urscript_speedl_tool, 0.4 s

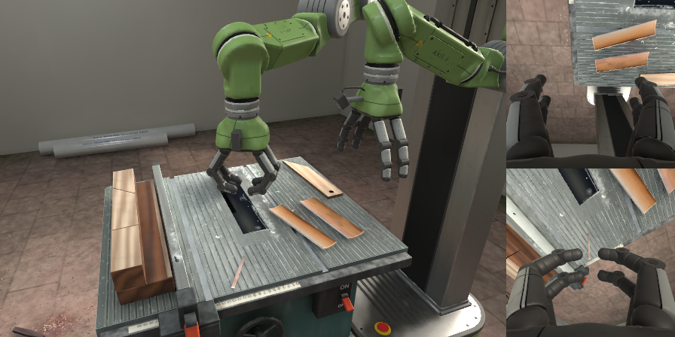R -21 329 600, 0 100 0, 98 0 -21, 19, tips 18 -18 131, 18 18 131, -18 18 131, -18 -18 131. L 226 285 649, 0 100 0, -32 0 95, 126, tips 18 74 147, 18 -74 147, -18 -74 147, -18 74 147. Camera 495, -1 43 90, 100 1 0

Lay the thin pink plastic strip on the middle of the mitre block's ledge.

speedl(in_tool([-0.001, 0.000, 0.113, 0.00, 0.00, 0.00]), a=5) # right
rq_move(216) # right
set_thumb([0.000, 0.000, 0.000]) # right
set_index([0.000, 0.000, 0.000]) # right
set_middle([0.000, 0.000, 0.000]) # right
set_ring([0.000, 0.000, 0.000]) # right
speedl(in_tool([0.000, 0.000, 0.113, 0.00, 0.00, 0.00]), a=5) # left
rq_move(0) # left
set_thumb([0.000, 0.000, 0.000]) # left
set_index([0.000, 0.000, 0.000]) # left
set_middle([0.000, 0.000, 0.000]) # left
set_ring([0.000, 0.000, 0.000]) # left
